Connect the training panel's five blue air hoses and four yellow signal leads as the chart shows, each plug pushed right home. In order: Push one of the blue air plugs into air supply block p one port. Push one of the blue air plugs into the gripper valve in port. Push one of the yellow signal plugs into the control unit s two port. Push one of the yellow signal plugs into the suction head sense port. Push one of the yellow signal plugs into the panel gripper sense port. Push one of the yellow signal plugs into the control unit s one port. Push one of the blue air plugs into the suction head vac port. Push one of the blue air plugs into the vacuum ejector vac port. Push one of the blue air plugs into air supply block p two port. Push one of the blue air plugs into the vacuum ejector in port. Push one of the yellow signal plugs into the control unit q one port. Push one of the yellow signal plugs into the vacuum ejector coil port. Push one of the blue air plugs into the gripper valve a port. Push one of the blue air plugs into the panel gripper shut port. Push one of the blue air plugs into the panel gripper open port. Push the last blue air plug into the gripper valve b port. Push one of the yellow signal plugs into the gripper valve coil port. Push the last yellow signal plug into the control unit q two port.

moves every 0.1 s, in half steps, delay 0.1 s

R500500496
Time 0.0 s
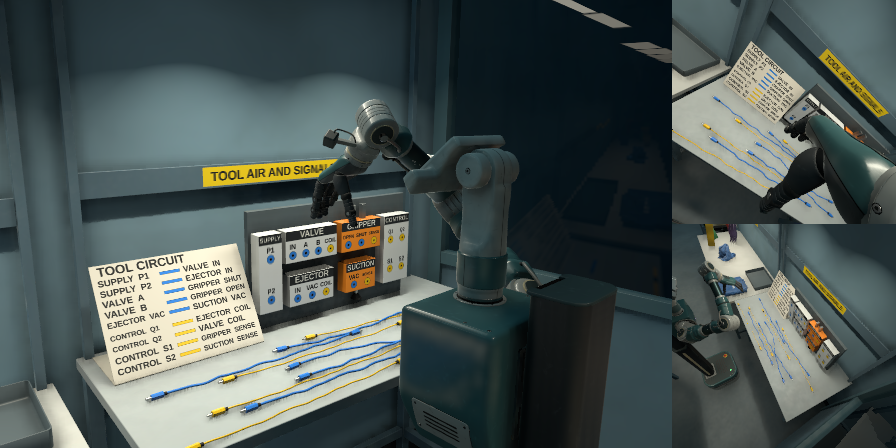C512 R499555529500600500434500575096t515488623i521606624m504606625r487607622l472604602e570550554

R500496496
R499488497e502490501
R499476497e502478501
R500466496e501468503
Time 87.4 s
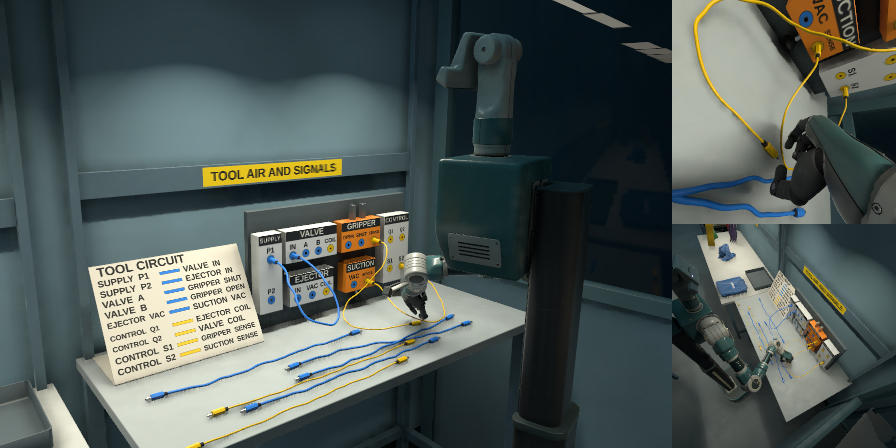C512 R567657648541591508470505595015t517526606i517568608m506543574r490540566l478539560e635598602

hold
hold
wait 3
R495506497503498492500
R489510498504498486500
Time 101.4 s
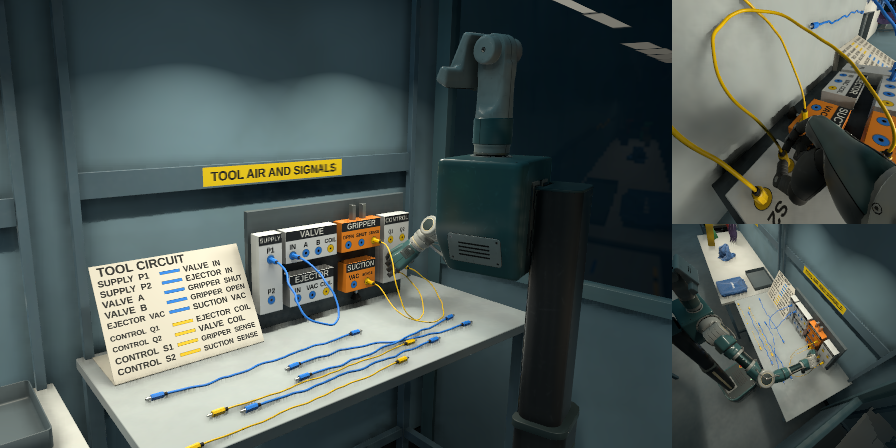C512 R552637706473562573426535443002t517534606i519559608m506544569r490540561l479540555e629578622

R490494512t501512494i502487493m500500497l500500498
R491494513t500514493i503486491m500500497r500501497l500501498
Rt500516492i503484490m500500497l500501498
Rt500517491i504482489m500501498
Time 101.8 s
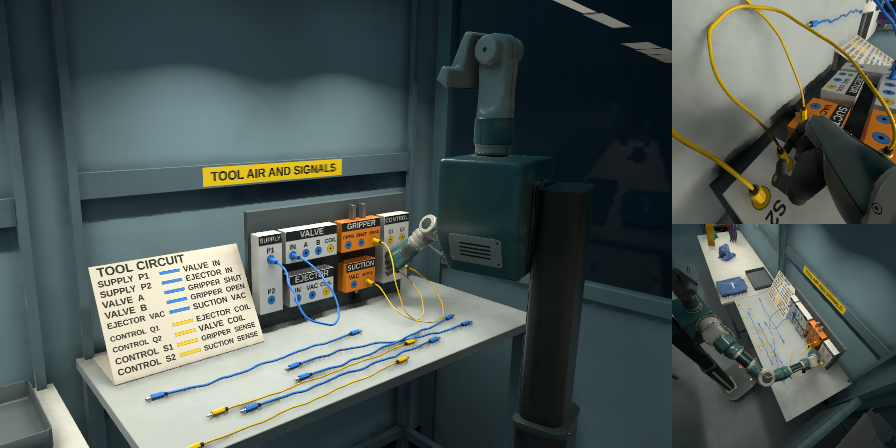C512 R551636707472563573426534442002t519534606i518558608m506544565r490541558l479541552e626579623

R497498508t501519489i504481488r499501499l500501499
Rm500501499
Rr500502499
hold
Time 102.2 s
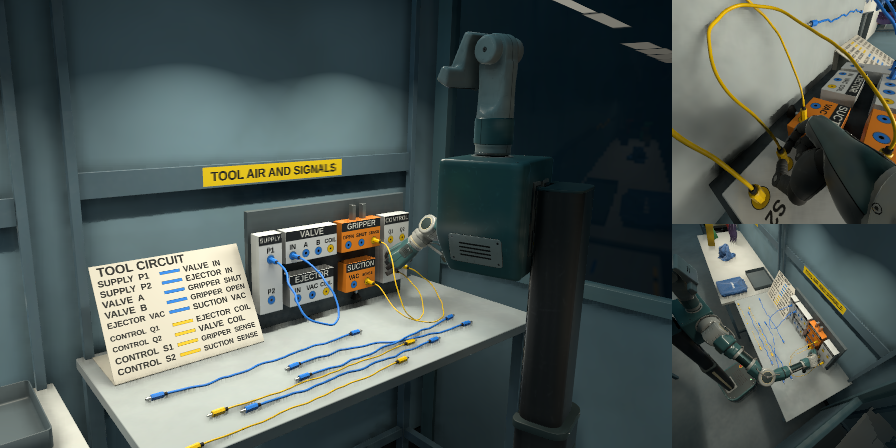C512 R551636707472563573426534442003t519534606i518558608m506545563r490542556l478542551e626579623

R494496508
R489496512
hold
R491496511
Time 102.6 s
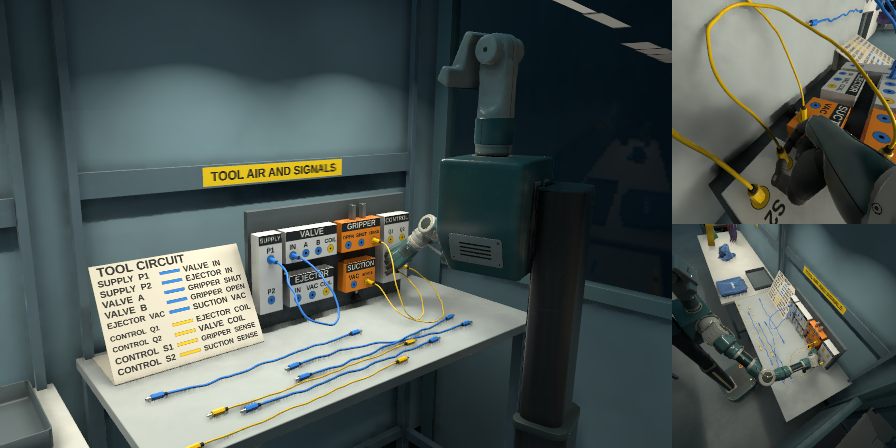C512 R551636707472563573426534442003t520534606i518558608m506545563r490543556l478542551e625579623

hold
hold
R494494508
R494492506
R492492509
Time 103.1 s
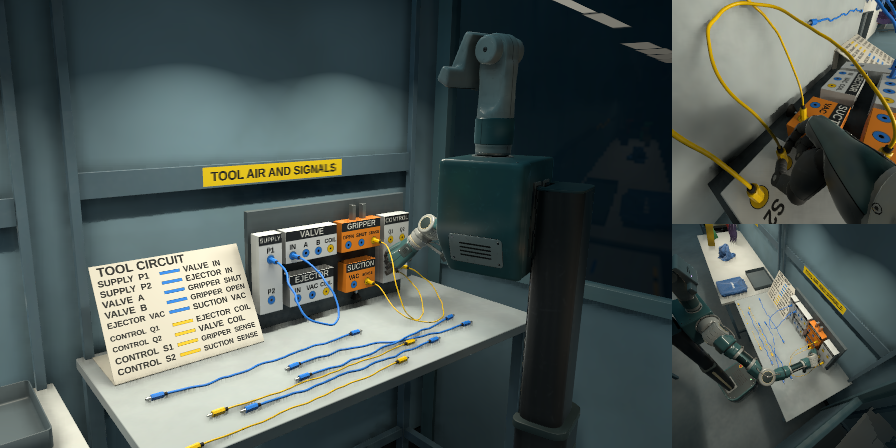C512 R551636708473563573426534442003t520534606i518558608m506545563r490543556l478542551e625579623

R491490511t498519489i504481487
R491492511
hold
hold
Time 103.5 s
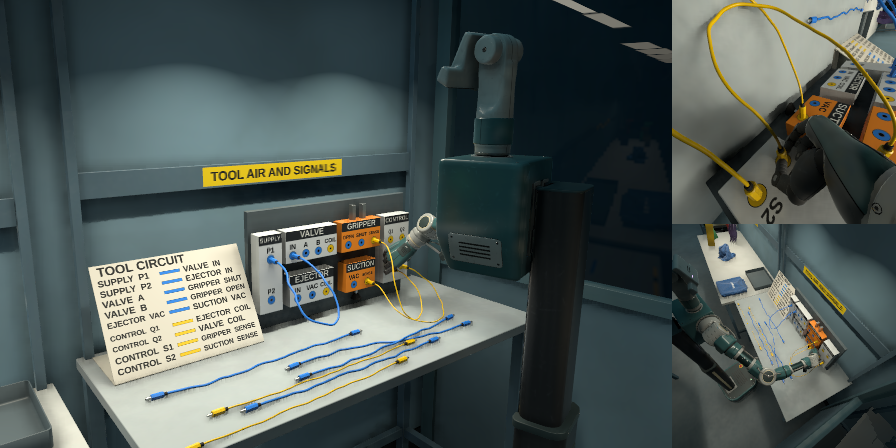C512 R550635708472563573426535442003t519534606i519558608m506545563r490543556l478542551e624579624

hold
R502496497
R508496488
R508496488
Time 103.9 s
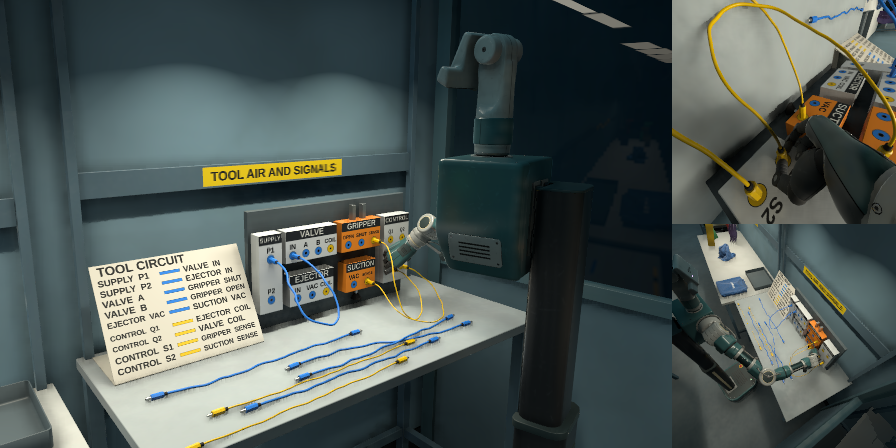C512 R550636708472562573426535442002t518534606i519558608m506545563r490543556l478542551e625579623

R505496489t500517490i503482487
Rt501519488i504480485
hold
hold
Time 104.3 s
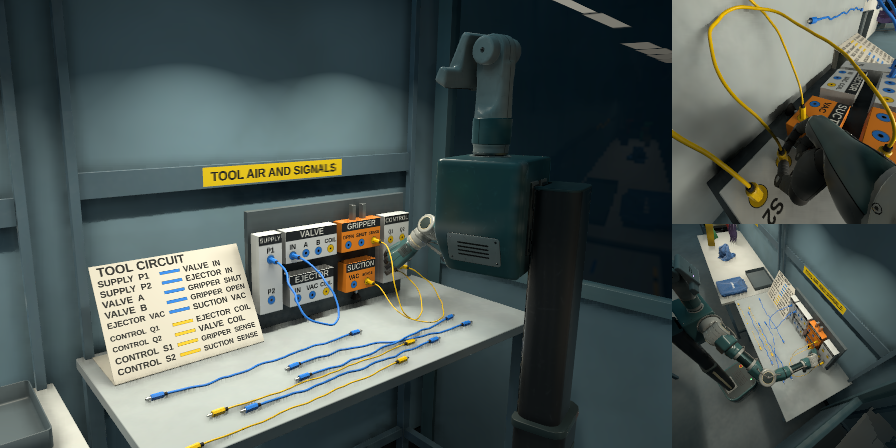C512 R550636708472562573426534443002t516534606i519558609m506545563r490543556l478542551e627579623

hold
Rt502512494i503487492
R502496494t500502499i500497499
R501494496t500499500i500501500
R503492495t500498500i500502500
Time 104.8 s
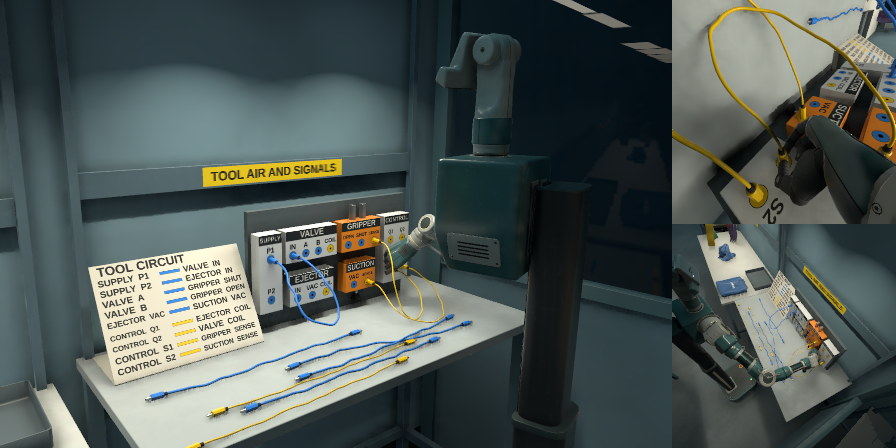C512 R550636708473563573426534443002t515534606i518559609m506545563r490543556l478542551e627579623

R513480484t500497500i500502499
R524464471500504500500t500497500i500502499
R539456442494516501500t501493500i500508499m500499503r500498502l500499502e578432494
R547454414486524500500t501495501m500499506r500499504l500499503e588386498
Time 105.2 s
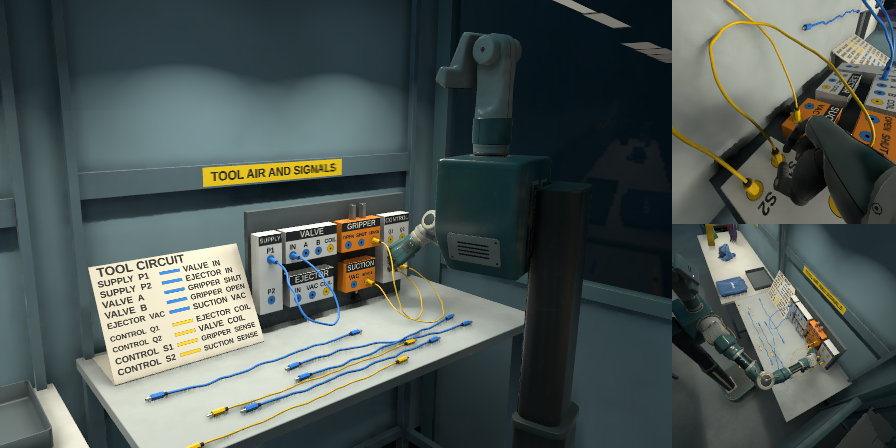C512 R554630704475563574424534444007t515531606i518562608m506545563r490543556l478542551e632575622

R544460390474524488500t501497500i499505500m500500507r500497505l501497504
R534468379465520477500t501499500i499501500m500500506r500499506l501499505
R511484375456518473500m500500505l500500503
R484498379450522474500m500500504r500501503l500500503
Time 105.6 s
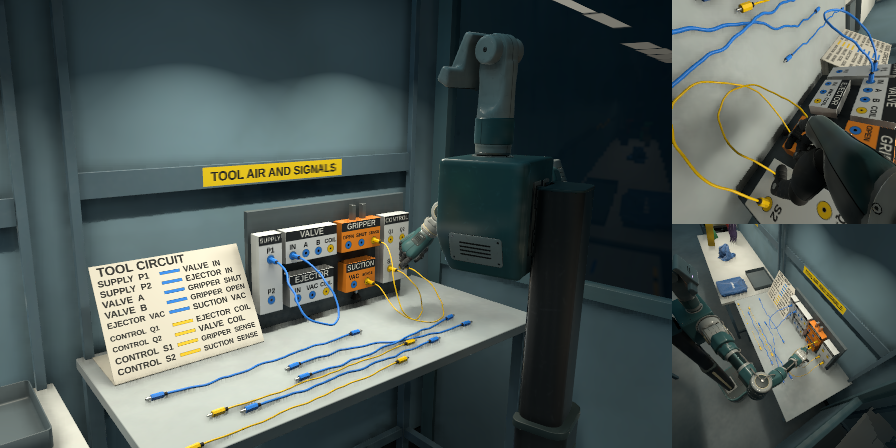C512 R563624680494578562419533451014t517526607i517568608m506544571r490540563l479539557e646546623

R462514391457534486500r500500502
R448524405468548498500m500500501
R440530424481556507500r500499501l500500501
R442532442493560514500
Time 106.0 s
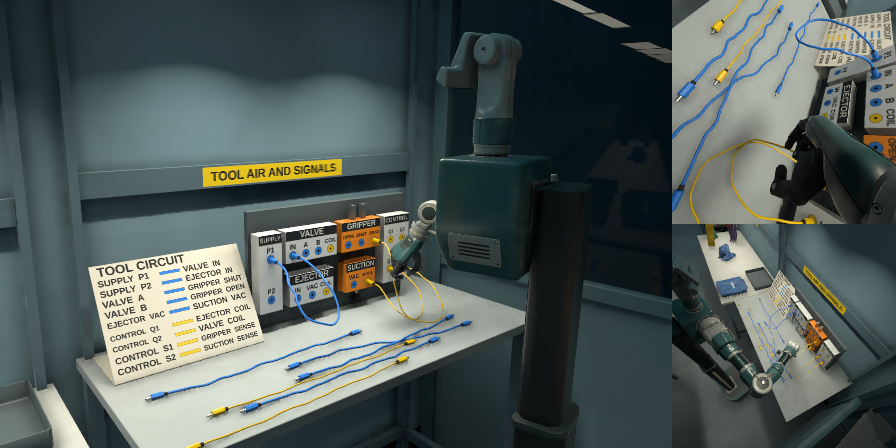C512 R555628657513592536410526466015t517526607i517568608m506544574r490540565l479539559e644555623

R446534455502560516500e484580480
R451534462506560516500e481594471
R450532467509560518500
R452532468512560518500
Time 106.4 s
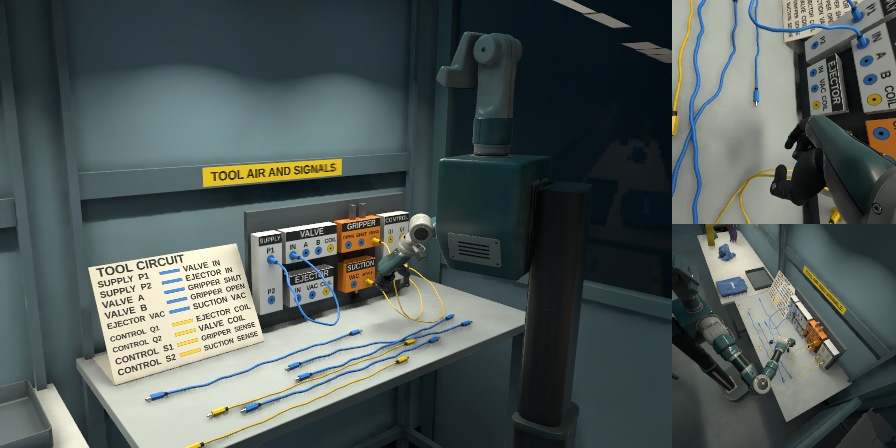C512 R544636648517594530402515509015t517526607i517568608m506544574r490540566l478539559e640573619

R453532469516560515500
R452532468516562515500
R448536466514562514500
R444540465511558512500
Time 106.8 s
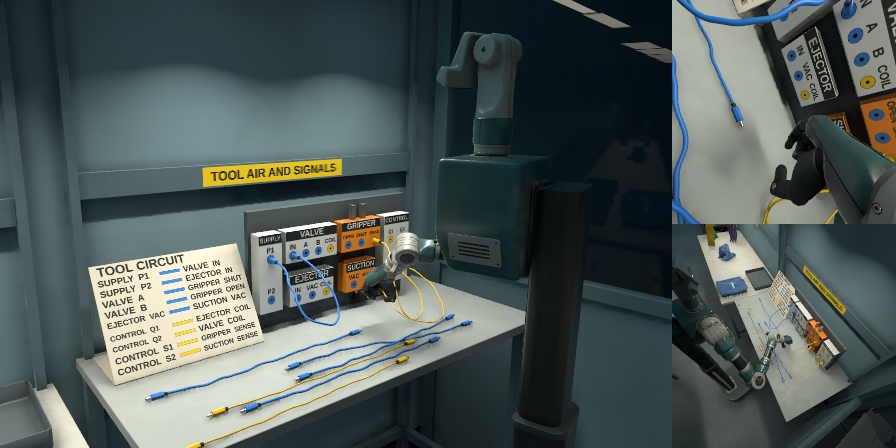C512 R534643642519593531415501552015t517526607i517568608m506544574r490540566l478539559e630597607

R437546461508550510500
R434550461504538508500
R443546467502522504500
R456536476499508502500
